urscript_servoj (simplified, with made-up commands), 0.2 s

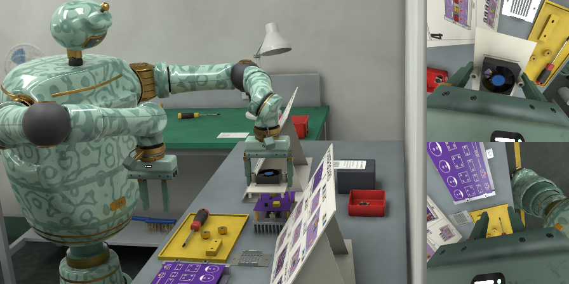R joints 110 27 -106 123 -112 91 -43, 361 -81 174, -1 -1 -100, -95 -32 1, 42. L joints 95 41 -93 95 121 -104 18, 508 208 154, -1 1 -100, -93 -36 1, 97. Torso joints 334. Base. Camera 1336 -1172 754, -56 78 -29, 82 56 -8
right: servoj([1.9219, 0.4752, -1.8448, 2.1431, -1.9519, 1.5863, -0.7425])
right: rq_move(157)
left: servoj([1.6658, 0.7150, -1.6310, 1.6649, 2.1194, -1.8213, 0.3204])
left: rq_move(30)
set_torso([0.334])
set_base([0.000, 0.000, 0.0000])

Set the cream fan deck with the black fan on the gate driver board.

left: servoj([1.6576, 0.8131, -1.6254, 1.7273, 2.1123, -1.8244, 0.2784])
left: rq_move(53)
set_base([0.000, 0.000, -0.0002])
